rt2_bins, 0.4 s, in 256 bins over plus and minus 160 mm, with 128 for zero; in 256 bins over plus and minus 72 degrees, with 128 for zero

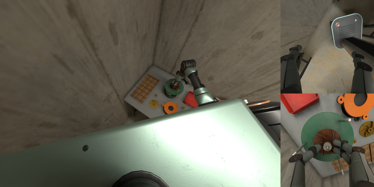R 461 -421 160, 0 0 -100, -34 94 0, 30, tips 0 -24 145, 12 23 146, -12 23 147. L 70 275 53, 0 0 -100, -27 -96 0, 126, tips 0 75 146, 12 -74 147, -12 -74 147. Base. Camera 111 -15 867, 42 -10 -90, -23 -97 0

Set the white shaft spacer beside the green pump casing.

0 128 127 129 128 128 128 193 128 128 128 128 128 128 128 128 128 128 128 128 128 128 128 0 128 128 128 128 128 128 128 128 128 128 128 128
